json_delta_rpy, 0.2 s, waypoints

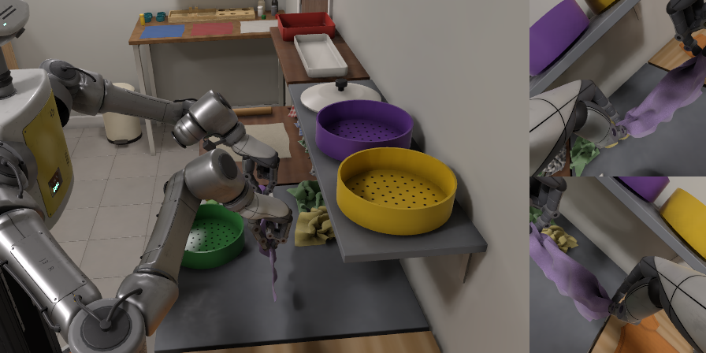R 590 -197 223, 0 0 -100, 99 17 0, 0, tips 17 43 134, 18 59 134, 7 49 67, -11 47 60. L 589 5 222, 0 0 -100, -98 18 0, 0, tips 18 -44 133, 18 -60 134, 7 -48 68, -12 -47 60. Base. Camera 524 -1027 919, 6 84 -54, 100 -9 -3

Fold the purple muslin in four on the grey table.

{"right": {"position": {"x": -0.1, "y": 0.0, "z": 0.1}, "thumb": {"thumb_x": 1.0, "thumb_y": 13.9, "thumb_z": -5.0}, "index": {"index_x": 2.2, "index_y": -13.2, "index_z": -5.2}, "middle": {"middle_x": -0.1, "middle_y": -0.8, "middle_z": 0.6}, "ring": {"ring_x": 0.0, "ring_y": 0.1, "ring_z": 0.0}}, "left": {"position": {"x": 0.1, "y": 0.0, "z": 0.0}, "thumb": {"thumb_x": 0.9, "thumb_y": -12.6, "thumb_z": -4.8}, "index": {"index_x": 2.0, "index_y": 12.7, "index_z": -4.9}, "middle": {"middle_x": -0.1, "middle_y": 0.3, "middle_z": 0.6}, "ring": {"ring_x": 0.0, "ring_y": -0.1, "ring_z": 0.0}}, "base": {"forward": -0.2, "left": 0.0, "turn_left": 0.0}}
